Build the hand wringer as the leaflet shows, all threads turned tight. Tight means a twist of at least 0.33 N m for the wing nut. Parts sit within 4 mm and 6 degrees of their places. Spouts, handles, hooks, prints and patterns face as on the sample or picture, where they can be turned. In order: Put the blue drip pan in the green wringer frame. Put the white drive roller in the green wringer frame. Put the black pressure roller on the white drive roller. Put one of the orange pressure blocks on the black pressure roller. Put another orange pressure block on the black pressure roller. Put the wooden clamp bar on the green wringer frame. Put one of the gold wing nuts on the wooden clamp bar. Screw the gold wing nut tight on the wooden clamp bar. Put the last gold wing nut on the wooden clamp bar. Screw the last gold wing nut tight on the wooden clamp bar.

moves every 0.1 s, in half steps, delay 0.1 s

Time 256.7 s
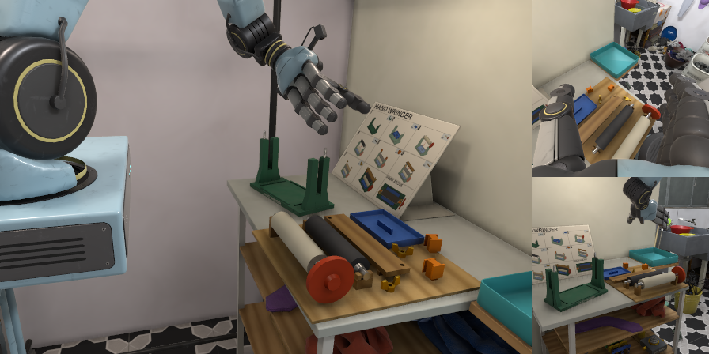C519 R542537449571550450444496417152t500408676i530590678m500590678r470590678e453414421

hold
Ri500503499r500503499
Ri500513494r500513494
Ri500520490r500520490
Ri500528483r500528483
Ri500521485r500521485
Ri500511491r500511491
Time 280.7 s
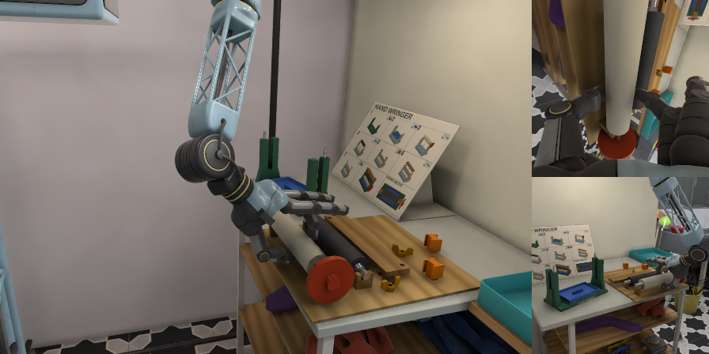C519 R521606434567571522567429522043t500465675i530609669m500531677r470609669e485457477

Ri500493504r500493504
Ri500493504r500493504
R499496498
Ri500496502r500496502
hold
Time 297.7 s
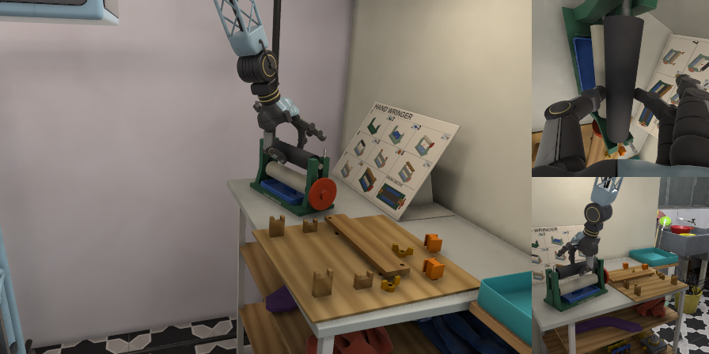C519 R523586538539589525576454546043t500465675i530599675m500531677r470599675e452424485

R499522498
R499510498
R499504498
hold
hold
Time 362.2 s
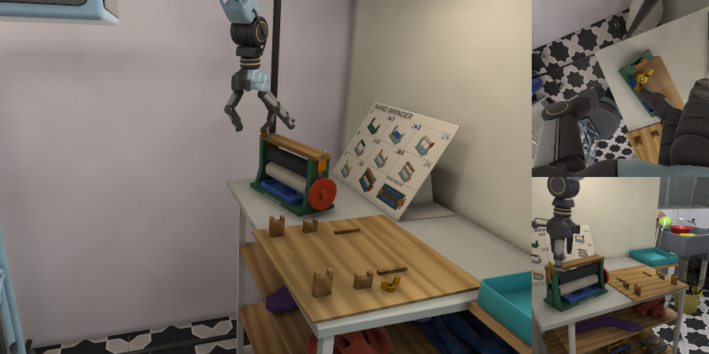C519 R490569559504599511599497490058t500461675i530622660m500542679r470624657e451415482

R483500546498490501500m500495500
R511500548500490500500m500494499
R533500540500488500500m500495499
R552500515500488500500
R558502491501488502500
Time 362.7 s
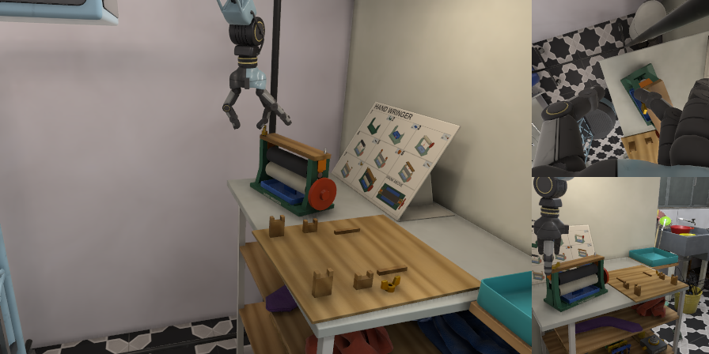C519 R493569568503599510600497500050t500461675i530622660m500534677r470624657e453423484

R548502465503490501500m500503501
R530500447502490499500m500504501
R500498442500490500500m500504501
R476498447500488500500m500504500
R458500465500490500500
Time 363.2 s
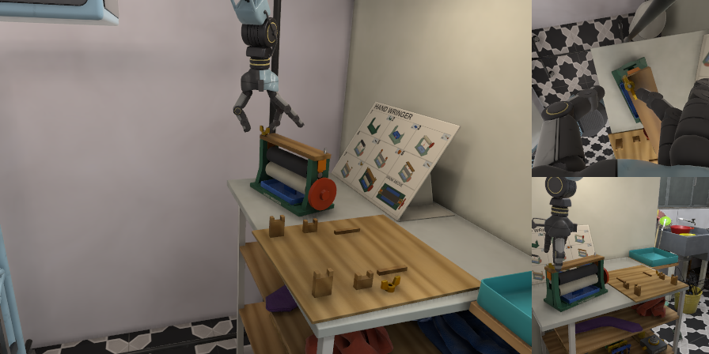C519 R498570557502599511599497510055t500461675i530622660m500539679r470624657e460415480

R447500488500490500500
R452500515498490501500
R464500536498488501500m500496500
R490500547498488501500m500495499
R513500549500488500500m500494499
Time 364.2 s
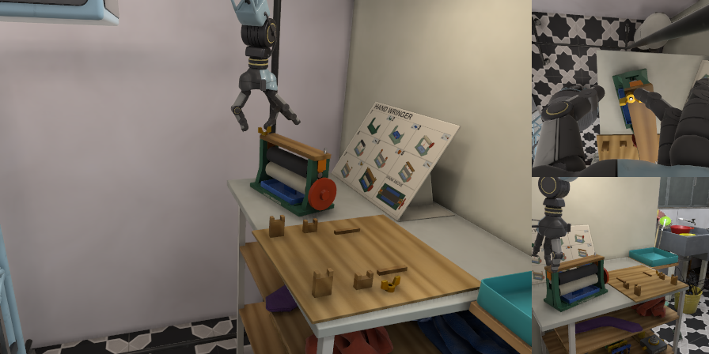C519 R499570563500599510596497529050t500461675i530622660m500534677r470624657e464420480

R501498444497490499500m500504501
R473500451497490499500m500503501
R456500466496490500500
R447500493495490498500m500499500
R451500518495488498500m500497499
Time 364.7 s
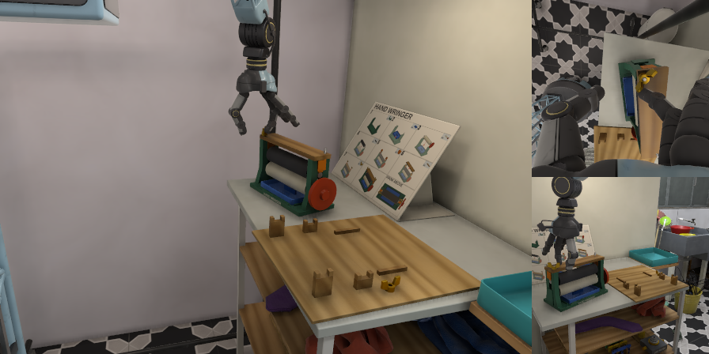C519 R493570553500600508592497538059t500461675i530622660m500542679r470624657e462413479

R469500540495488498500m500495499
R490500552495488498500m500494499
R519500548496490497500
R540502536497490499500
R555502511497488499500
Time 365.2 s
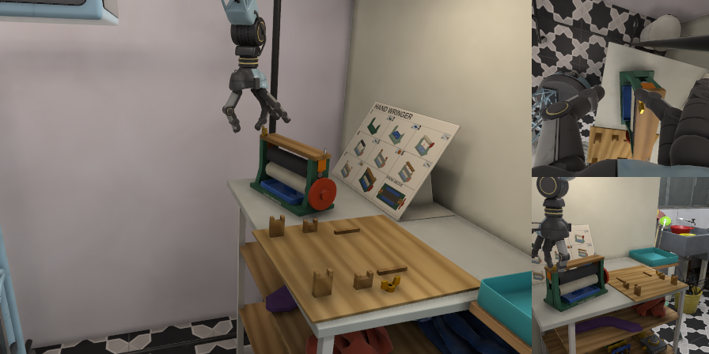C519 R492570563502600504588497547050t500461675i530622660m500534678r470624657e459422482

R556500488497488499500m500503501
R539500472497492499500m500504501
R518498469499494498500m500504501
R505498478499496498500m500504500
R501500488
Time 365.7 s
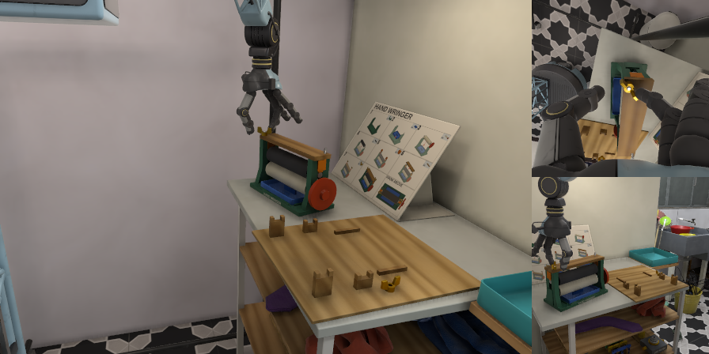C519 R501570559503600502584497554054t500461675i530622660m500538679r470624657e464421481

hold
hold
R503500505t500501501i500503497
R506502513t500504501
R511502517t500508500
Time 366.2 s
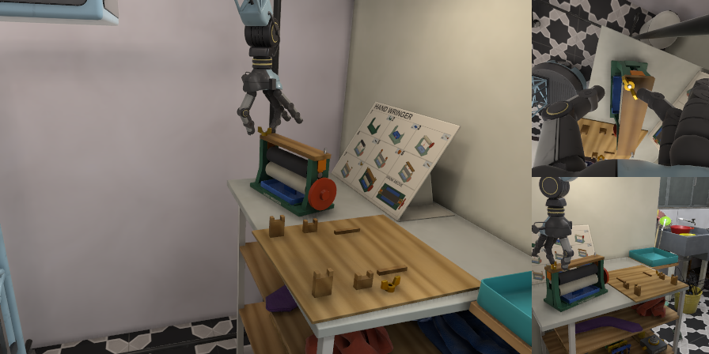C519 R501570559503600502584497554055t500461676i530621660m500539678r470624657e464422481

R511502517t500510500
R506500513t500512500
R504500507t500512500
R502500504t500502499m500494499
Rt500510496i500501499m500477495r500495504
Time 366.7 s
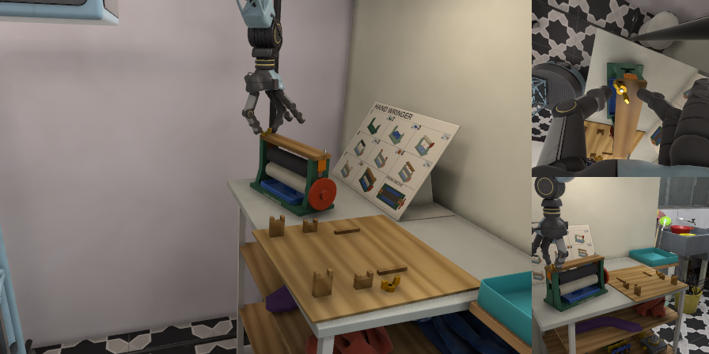C519 R503571562503600502584497554040t500475676i530621660m500538678r470624657e465426481

R501500502t500502500i500504496m500498500r500501500
Rt500503501m500501501
Rt500501502m500503502
R499500498500504500500t500502501m500494501
R499498498500526500500m500490500
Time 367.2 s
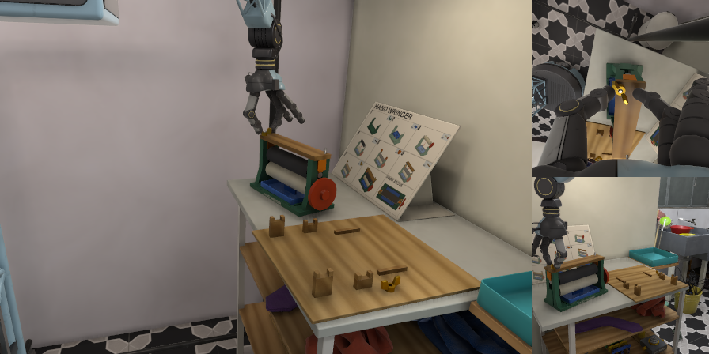C519 R503571562503600502585497553027t500479676i530620661m500530678r470624657e465426482

R500498500500550500500m500489500
R502500499500568500500t500508498i500504497m500490497r500499501
R502500499500578500500t500520492i500501499m500475489r500494505
R500500500499582498500t500524489i500495504m500472486r500493506
R502498499499582498500t500517493i500492506m500481492r500492506
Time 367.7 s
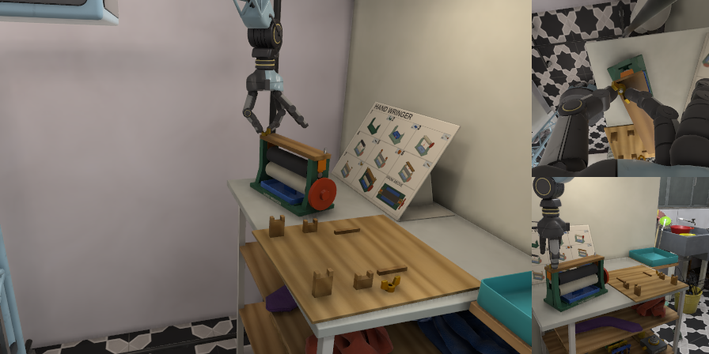C519 R503571562503600500600497496000t500489673i530620661m500512674r470620661e459428484

R498498501499582498500t500511497i500492506m500488496r500492506
R500498500500582500500t500505499i500492506m500494498r500492506
R501498502502582499500t500501500i500492505m500499500r500492505
R503500501499582498500t500500501i500492505m500501500r500492505
R503500501499584498500t500499501i500493504m500502501r500492505
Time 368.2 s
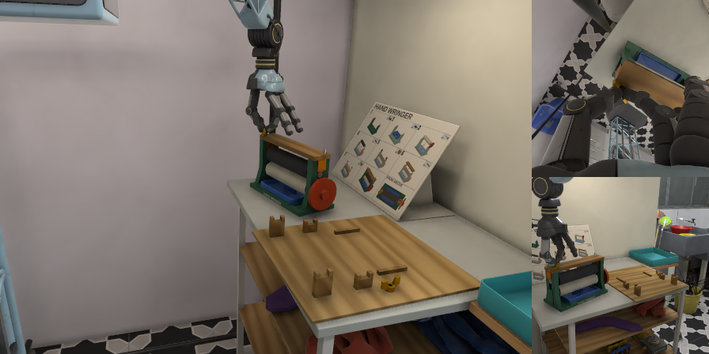C519 R503571562502600498572497431002t500490674i530607670m500515676r470608669e452431487

R503502501499584498500t500499501i500495503m500503501r500493504
R505502502500582500500t500498501i500499500m500502501r500498501
R507502501500580500500i500504497r500504498
R506502499499576498500t500498501i500508495m500501501r500508495
R506504499499566498500t500498501i500509494r500509494
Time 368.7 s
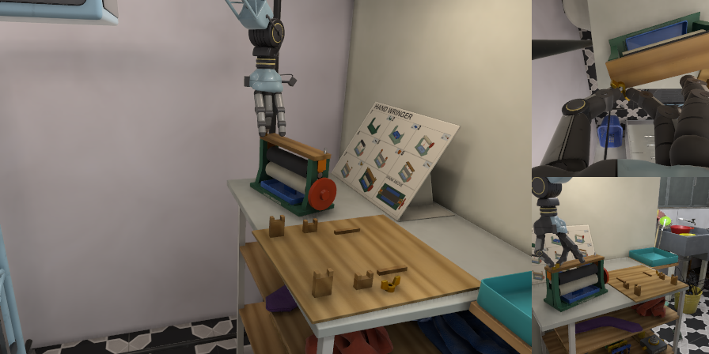C519 R502570563500600497511497401008t500488675i530607670m500520677r470607670e447434488

R506504499500542500500i500508495m500502501r500509494
R507504496502520499500i500507495r500508495
Rt500498501i500506496r500506496
Ri500505497r500504497
R507504496500504500500t500497501
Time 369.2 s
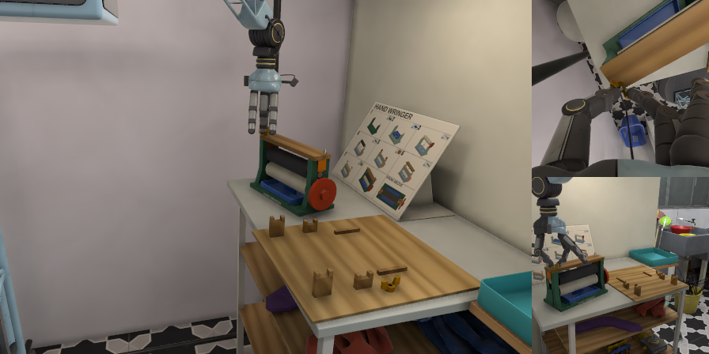C519 R502570563500600497495497400009t500488675i530619662m500520677r470618663e446435488

R507504496500492500500t500495501i500502498r500503498
R507502496500478500500t500490501i500504496m500503501r500504496
R508488498500482500500t500487501i500505496r500505496
R508472498t500491501m500498500
R507454496501500497500t500492501m500498500
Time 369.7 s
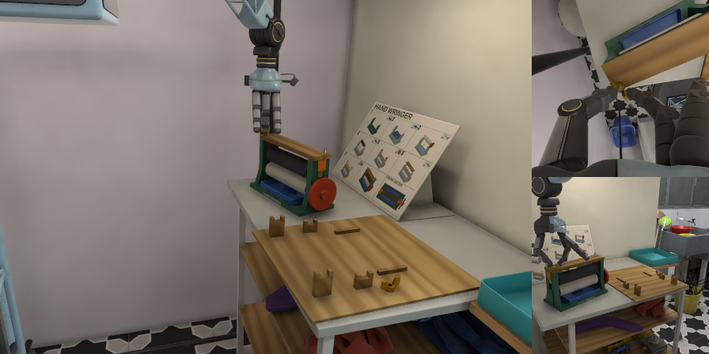C519 R503568563500600497507497400020t500479676i530620661m500522678r470624657e447432488

R503446487500500496500t500497500i500505496
R513454462501500493500t500499500e478444491
R529474432502498490500t500501500e480438487
R541494406504496485500e477438485
R544504396503494479500e474442484
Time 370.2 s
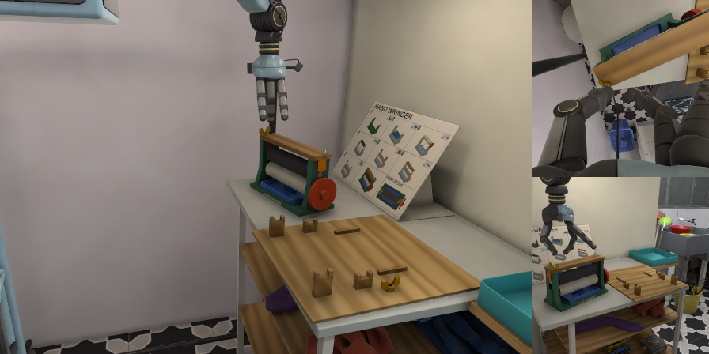C519 R509560550508600500508499400020t500477676i530625657m500520678r470625657e442418485

R543512392504494476500e476454487
R543516394503494474500e479462488
R545520393503494474500
R546518395503492474500
R545518393501492475500
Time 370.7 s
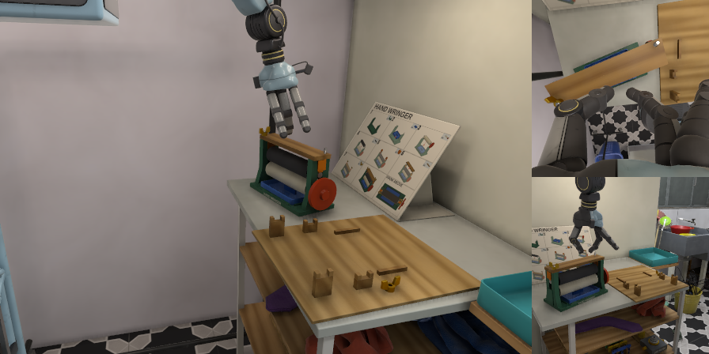C519 R521564523529596505514501401020t500477676i530625657m500520678r470625657e440407481

R543518394501492475500
R543520394499492476500
R545520393500490478500
R546520395497488481500
R547520396496488487500e571500485
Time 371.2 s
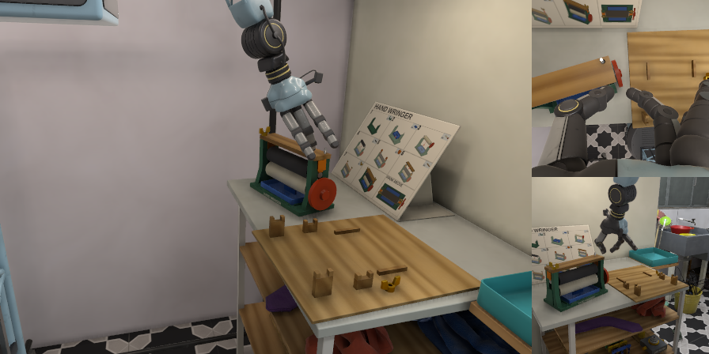C519 R533568496547588508522497403020t500477676i530625657m500520678r470625657e451403477

R544522400494488496500e584500476
R542522405491488504500e606492461
R541524411490488512500e617490449
R542524417492490515500e619492443
R537524421493494517500e617494435
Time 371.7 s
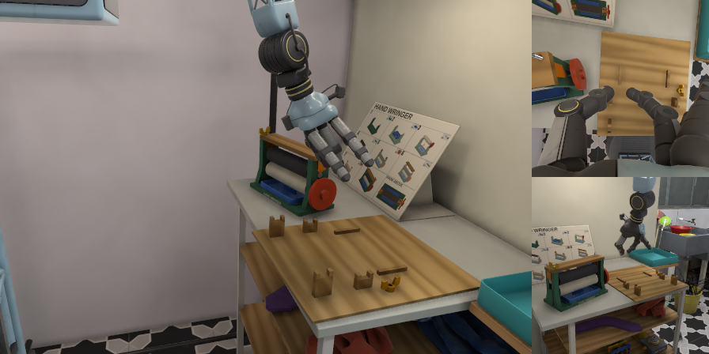C519 R544575472543590507533491406020t500477676i530625657m500520678r470625657e477402468

R536526424494494519500e617496429
R538528423494494519500e614502424
R540530422494494519500e611506418
R538532423495496521500e608510411
R535534422495496521500
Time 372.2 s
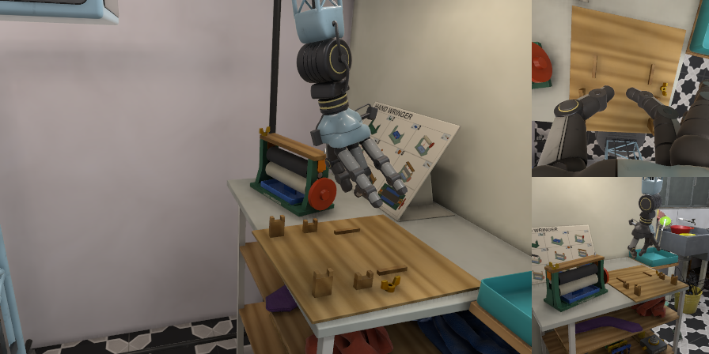C519 R553582452528596503539491408020t500477676i530625657m500520678r470625657e505404449

R537536421495494521500
R539538421495494522500
R542544417495496522500
R544550413495496522500
R541548420496496520500
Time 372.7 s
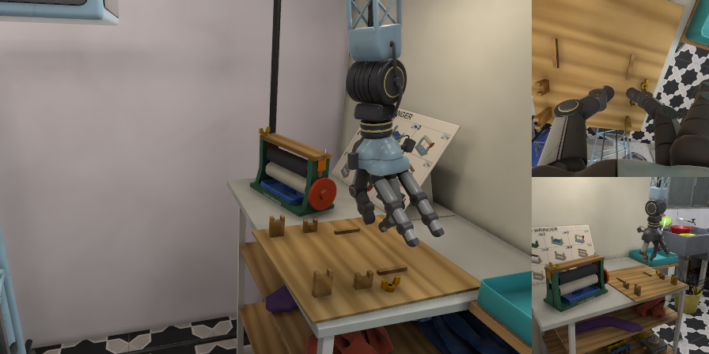C519 R563593431509600499544495411020t500477676i530625657m500520678r470625657e528413424

R534542429498498514500
R523532448
R514520469500500504500
R507512483
R506506490
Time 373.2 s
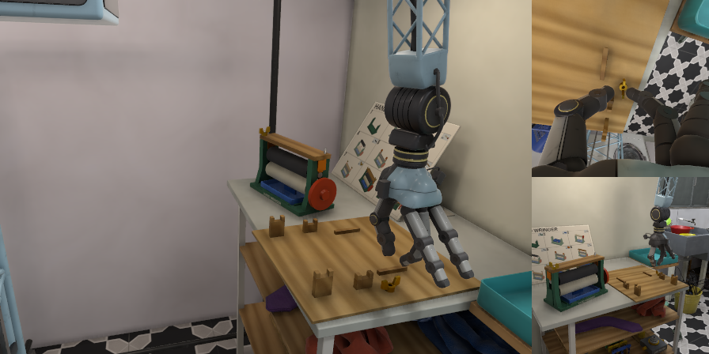C519 R569601419502600498546497411020t500477676i530625657m500520678r470625657e538420410

R502504495
R501500497
R499500498
hold
hold
hold
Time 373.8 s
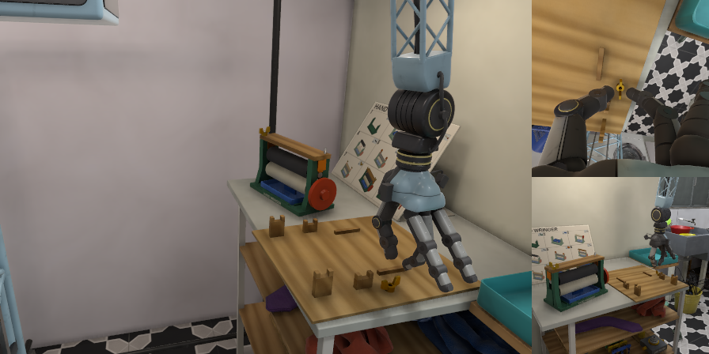C519 R569601418502600498546497411020t500477676i530625657m500520678r470625657e538421409

hold
R502510499
R504520498
R503532496
R504538498
R504538498
R502532499
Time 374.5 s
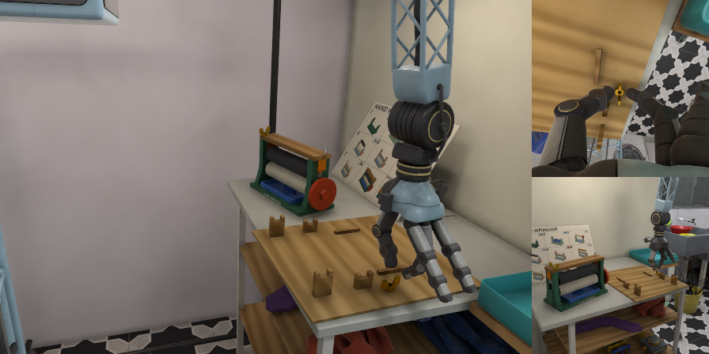C519 R570608417501600498546497411020t500477676i530625657m500520678r470625657e540429410

R500520500
R497510499
R500502500
hold
Rt500503500m500497500
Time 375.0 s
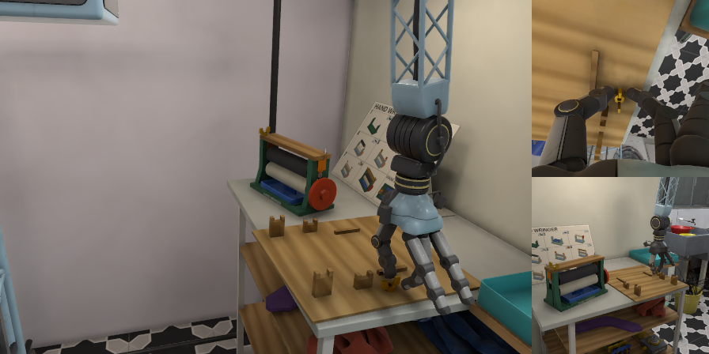C519 R570612417502600498546497411020t500477676i530625657m500520678r470625657e541431410

Rt500505500m500495500
Rm500495500
Rt500505500m500495500
Rt500505500m500495500
Rt500505500m500495500
Rt500505500m500495500
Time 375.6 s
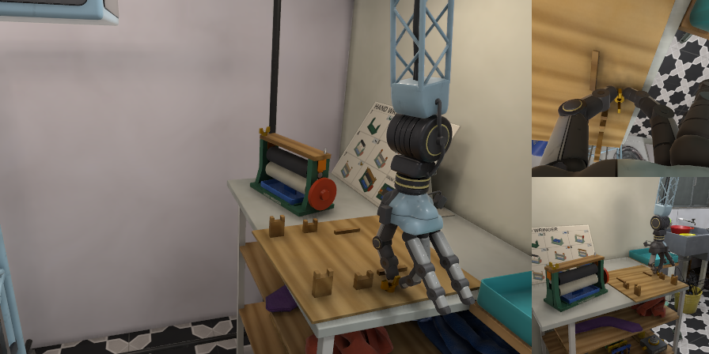C519 R570612417502600498546497411006t500484676i530625657m500513678r470625657e541431410

Rt500501500m500499500
Rt500503498i500498502m500493497r500499501
Rt500506497i500493506m500488494r500495504
Rt500509496m500485493r500492507
Ri500493506r500493506
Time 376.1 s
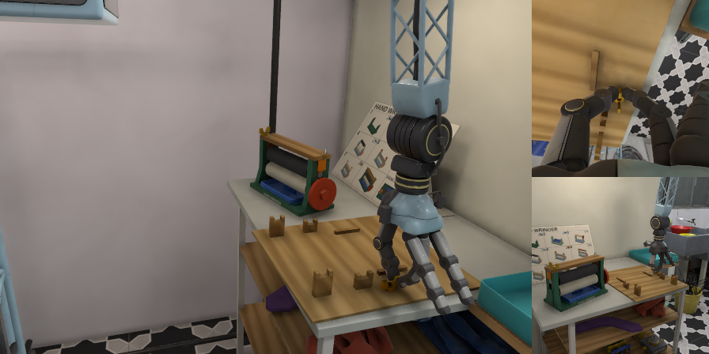C519 R570612417502600498546497411002t500486675i530621660m500511678r470622660e541431410

Ri500492506r500492506
Ri500492506r500491506
Ri500492506r500493505
Ri500492505r500492505
Ri500495503r500492505
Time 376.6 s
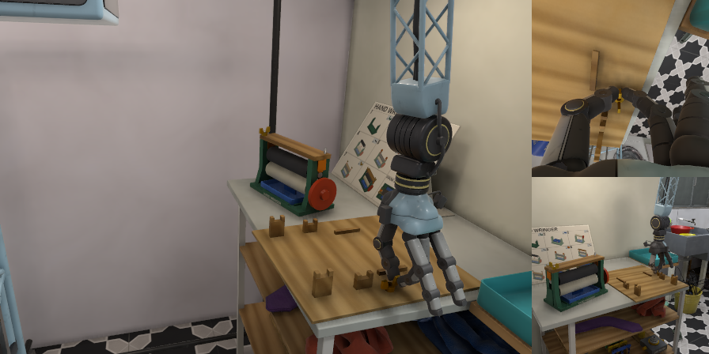C519 R570612417502600498546497411001t500486675i530610669m500510678r470610669e541431410

R500492500
R500478500i500496502r500495503
R498458505500496500500
R495442513498490501500i500495503r500497501
R494440528500480500500i500495502
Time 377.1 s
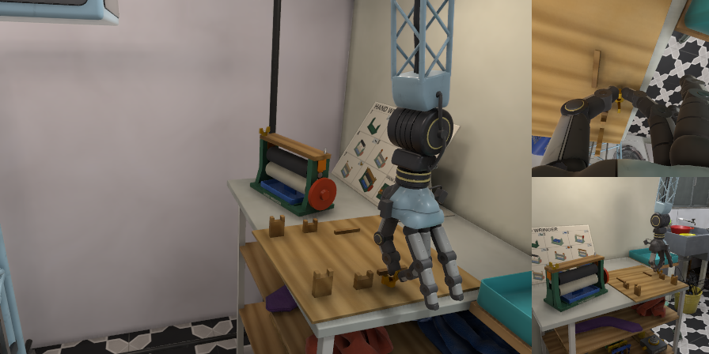C519 R570606418502600498547497412001t500486675i530603673m500510678r470601674e539424411

R488452539500474500500r500498501
R485464547500468500500r500496502
R486470554498462501500i500496502
R484472557499460503500
R485474559501460502500
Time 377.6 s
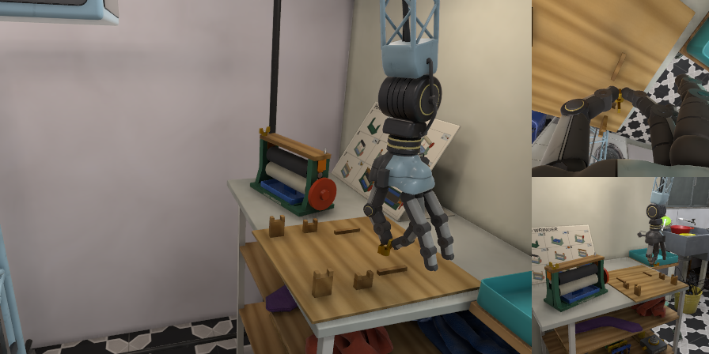C519 R566595429503600497569496428001t500486675i530597675m500510678r470597676e533415417

R485476559500460500500
R485478559500460500500e485484519
R485476561500460500500
R486476558501460502500
R484476557501460502500
